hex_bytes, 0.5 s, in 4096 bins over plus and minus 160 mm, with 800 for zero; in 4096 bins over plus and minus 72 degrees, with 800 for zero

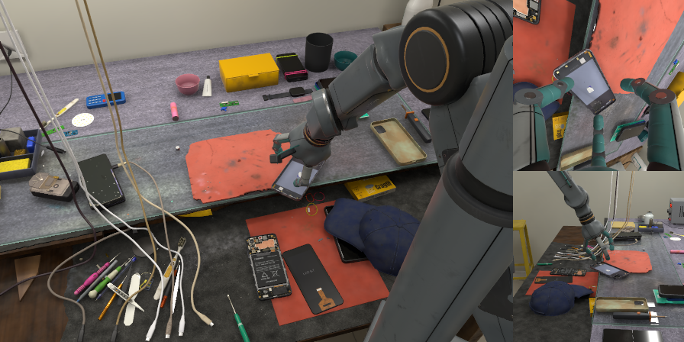R 94 708 712, -18 90 39, 0 -40 92, 77, tips 0 -49 147, 39 22 147, -40 23 147. Camera 1577, 0 72 69, 100 0 0

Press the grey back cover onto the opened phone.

81C5D274E5AE7E994FABB8008E08027947C68028787C0801
